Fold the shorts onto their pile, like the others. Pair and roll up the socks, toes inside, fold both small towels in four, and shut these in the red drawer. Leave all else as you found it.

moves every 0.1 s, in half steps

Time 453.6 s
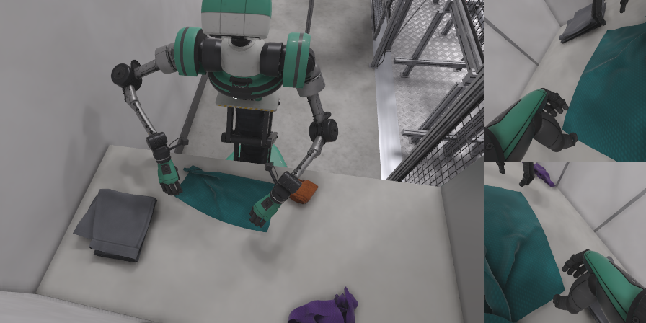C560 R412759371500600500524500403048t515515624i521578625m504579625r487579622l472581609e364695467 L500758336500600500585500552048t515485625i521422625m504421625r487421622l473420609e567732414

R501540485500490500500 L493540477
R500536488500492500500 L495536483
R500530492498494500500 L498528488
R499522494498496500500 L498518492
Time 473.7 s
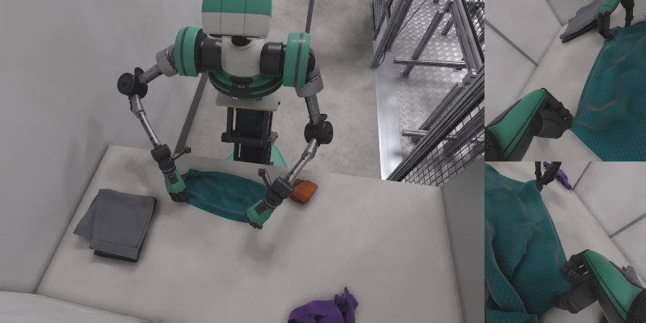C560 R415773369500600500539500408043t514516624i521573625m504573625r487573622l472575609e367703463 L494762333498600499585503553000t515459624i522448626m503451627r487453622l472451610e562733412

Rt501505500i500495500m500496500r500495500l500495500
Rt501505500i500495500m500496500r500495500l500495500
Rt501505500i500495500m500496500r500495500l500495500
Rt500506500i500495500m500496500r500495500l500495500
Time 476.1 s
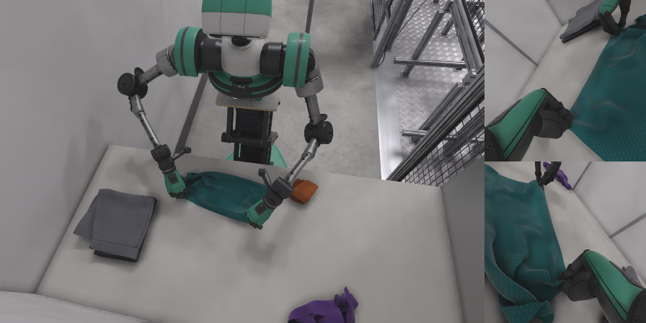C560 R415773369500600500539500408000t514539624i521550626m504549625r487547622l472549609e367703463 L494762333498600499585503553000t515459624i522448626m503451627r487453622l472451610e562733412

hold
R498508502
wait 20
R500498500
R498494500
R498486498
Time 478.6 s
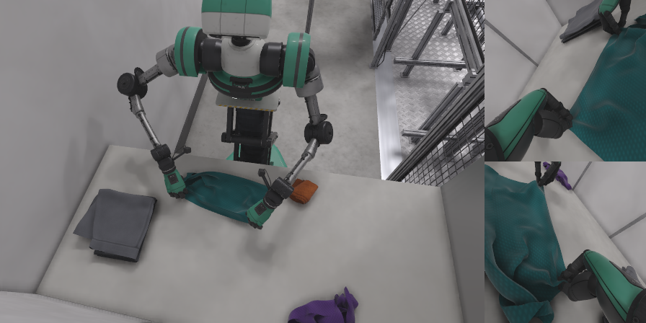C560 R415773369500600500539500408000t514539624i521550626m504549625r487547622l472549609e367703463 L494762333498600499585503553000t515459624i522448626m503451627r487453622l472451610e562733412

R498476498
R500468498500502500500
R500468498
R497472496
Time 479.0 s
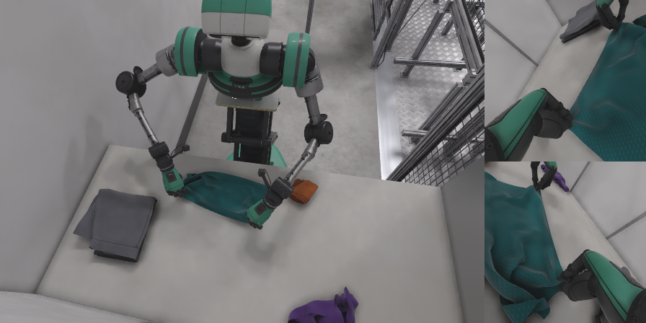C560 R415767368500600500538500408000t514539624i521550626m504549625r487547622l472549609e367701463 L494762333498600499585503553000t515459624i522448626m503451627r487453622l472451610e562733412

R497476496
R500482498
R500488500
R500492500
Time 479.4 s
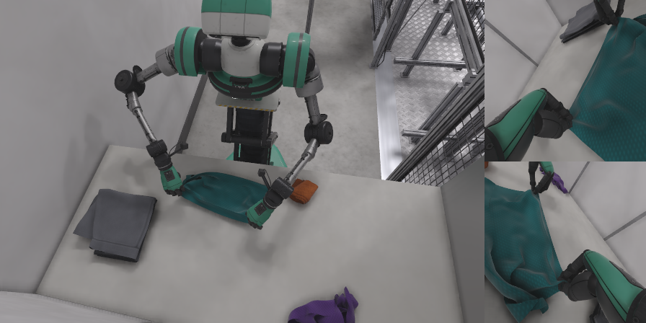C560 R414763368500600500538500408000t514539624i521550626m504549625r487547622l472549609e366700463 L494762333498600499585503553000t515459624i522448626m503451627r487453622l472451610e562733412

hold
hold
hold
R500488498500500498500 L502486502
R499472494500498498500 L502472502500498500500
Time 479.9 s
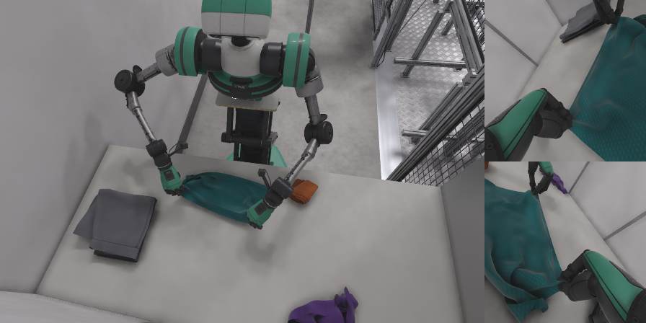C560 R414763368500600500538500408000t514539624i521550626m504549625r487547622l472549609e366699463 L494762333498600499585502553000t515459624i522448626m503451627r487453622l472451610e562733412

R496452489498496498500 L504452501498496500500
R495440485498496498500 L504442501498496502500
R495436485498496498500 L504434499498496502500
R497434484498496498500 L504434499500494502500
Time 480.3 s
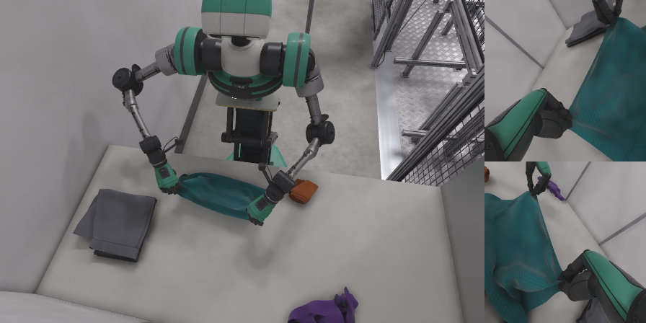C560 R413751365502600499541498409000t514539624i521550626m504549625r487547622l472549609e365697462 L495751333497600497583504555000t515459624i522448626m503451627r487453622l472451610e564731410

R497434482498496498500 L504434499500494500500
R497434482498494498500 L504434499500496500500
R497436482498494498500 L502434500500496502500
R497436482496496499500 L502434500498494502500
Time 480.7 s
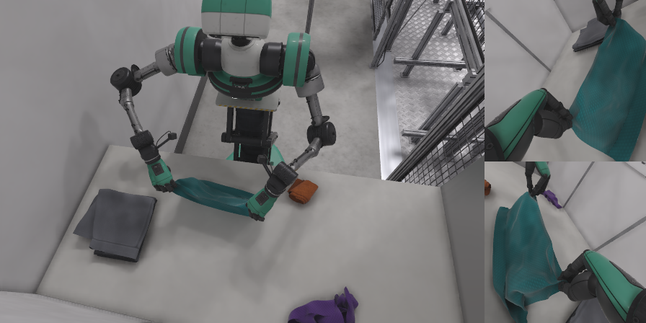C560 R413738361503600497544496410000t514539624i521550626m504549625r487547622l472549609e365694460 L495737333496600497581505558000t515459624i522448626m503451627r487453622l472451610e564728406

R496436480496496499500 L502434500498496502500
R496434480496496499500 L504434499498498502500
R497436482496496499500 L502434500499498504500
R494436481495496497500 L502434498497498505500
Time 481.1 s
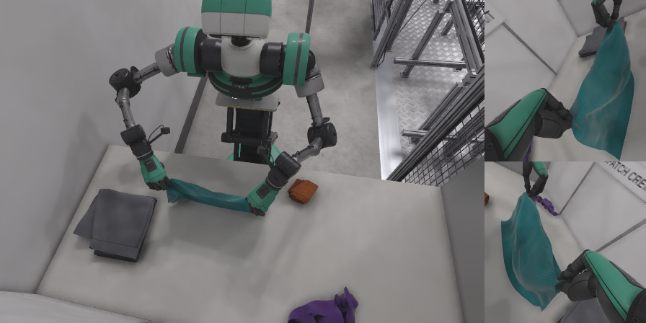C560 R412724357504600494546493412000t514539624i521550626m504549625r487547622l472549609e365693456 L496723333494600496580507560000t515459624i522448626m503451627r487453622l472451610e563724402

R494436481e502486479 L502434498497498505500
R496436480495496497500 L502434498496498503500
R496436480496496499500 L501434496496498503500
R494436479496496499500 L501434496497498505500
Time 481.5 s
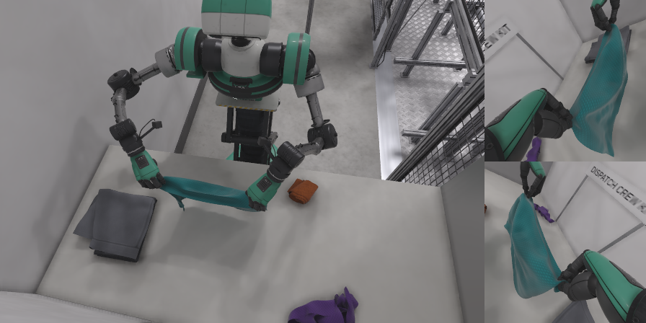C560 R411713353506599491548489413000t514539624i521550626m504549625r487547622l472549609e366690452 L496712333492599493579510561000t515459624i522448626m503451627r487453622l472451610e561719397

R496442480495496497500 L501442496
R497450482 L499450496498498502500
R498462488498498498500 L500460498498498502500
R498474492 L500472498
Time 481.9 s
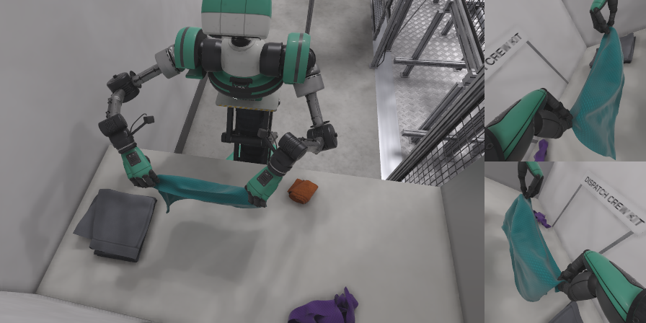C560 R410701349508599489550487414000t514539624i521550626m504549625r487547622l472549609e368689447 L496699332490599491578513562000t515459624i522448626m503451627r487453622l472451610e560714393

R499486496 L502486500
hold
hold
L500500500
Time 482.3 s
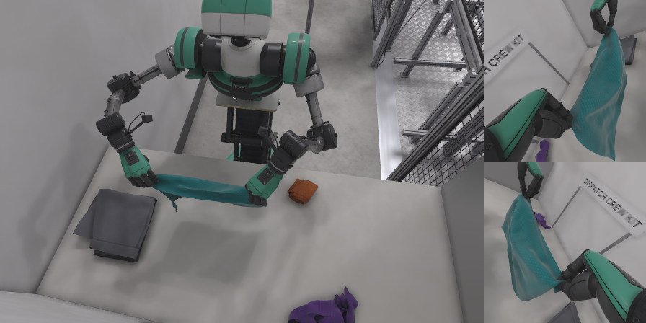C560 R410699348508599489550486415000t514539624i521550626m504549625r487547622l472549609e368688446 L496697332489599491577514562000t515459624i522448626m503451627r487453622l472451610e559714392

hold
hold
hold
hold
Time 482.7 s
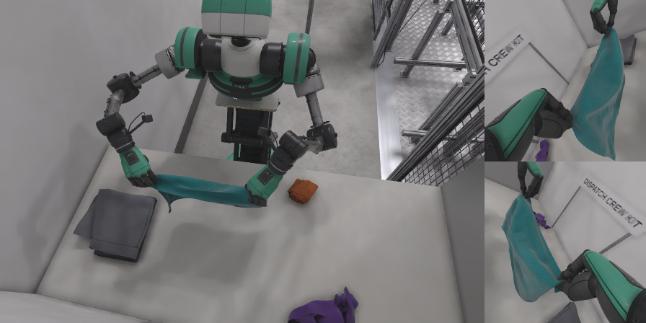C560 R410699348508599489550486415000t514539624i521550626m504549625r487547622l472549609e368688446 L496697332489599491577514562000t515459624i522448626m503451627r487453622l472451610e559714392

hold
hold
hold
hold
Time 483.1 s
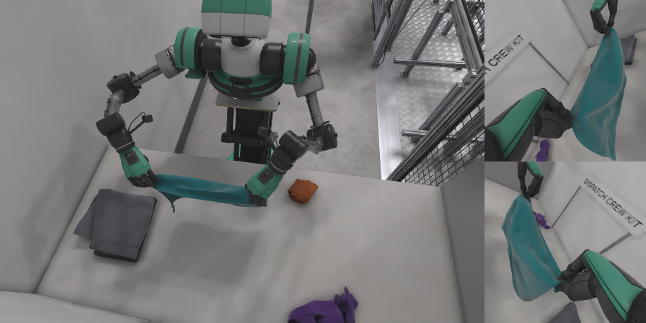C560 R410699348508599489550486415000t514539624i521550626m504549625r487547622l472549609e368688446 L496697332489599491577514562000t515459624i522448626m503451627r487453622l472451610e559714392

hold
hold
hold
hold
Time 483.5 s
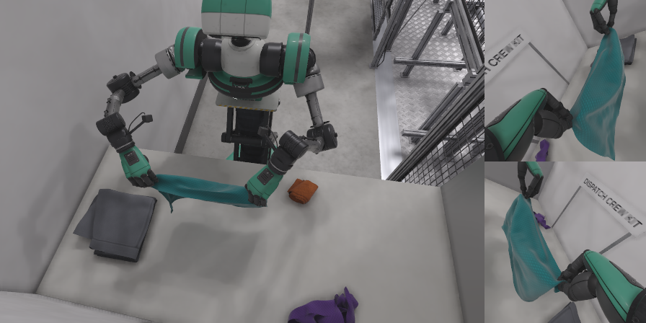C560 R410699348508599489550486415000t514539624i521550626m504549625r487547622l472549609e368688446 L496697332489599491577514562000t515459624i522448626m503451627r487453622l472451610e559714392

hold
hold
hold
hold
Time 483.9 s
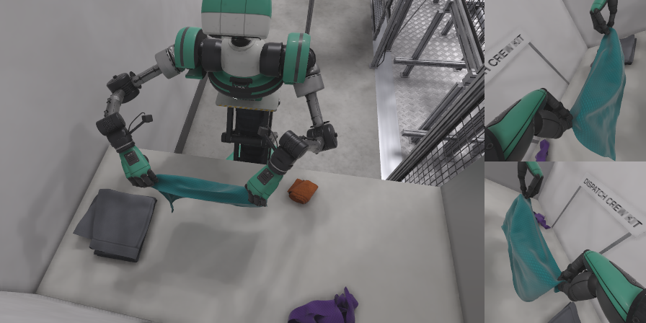C560 R410699348508599489550486415000t514539624i521550626m504549625r487547622l472549609e368688446 L496698332489599491577514562000t515459624i522448626m503451627r487453622l472451610e559714392

hold
hold
hold
hold
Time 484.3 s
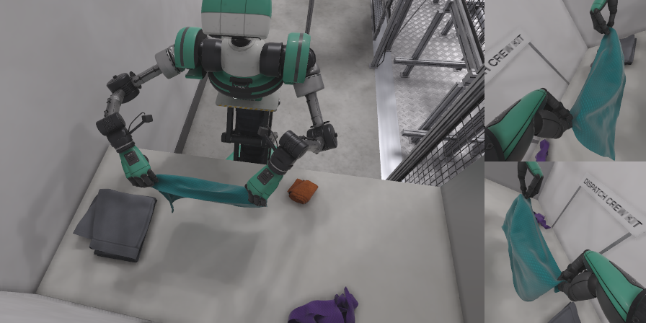C560 R410699348508599489550486415000t514539624i521550626m504549625r487547622l472549609e368688446 L496698332489599491577514562000t515459624i522448626m503451627r487453622l472451610e559714392

hold
hold
hold
hold
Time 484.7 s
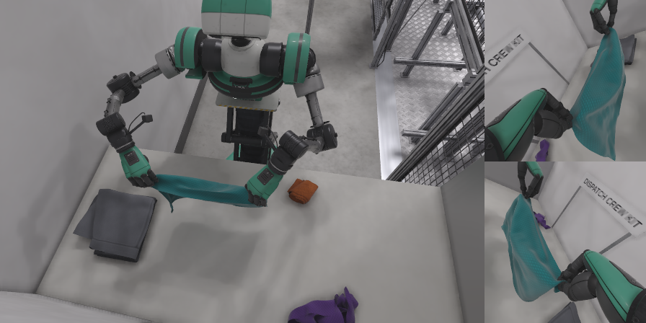C560 R410699348508599489550486415000t514539624i521550626m504549625r487547622l472549609e368688446 L496698332489599491577514562000t515459624i522448626m503451627r487453622l472451610e559714392

hold
hold
hold
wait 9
R500500500500504500500 L500500500498496500500
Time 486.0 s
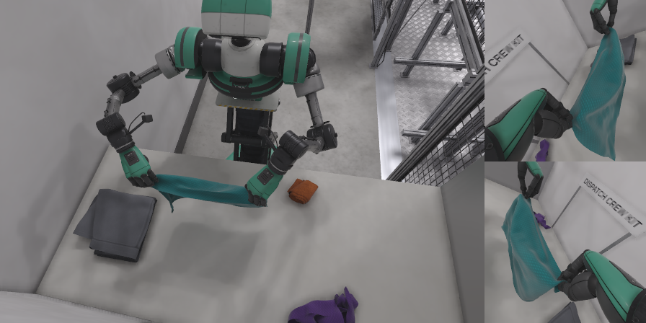C560 R410699348508599489550486415000t514539624i521550626m504549625r487547622l472549609e368688446 L496697332489599491577514562000t515459624i522448626m503451627r487453622l472451610e559714392

R500502498498510500500 L500500498498492500500
R500502498498516500500 L502502498500488500500
R498504498500520500500 L501502496500484502500
R498504498500524500500 L501504496498482502500
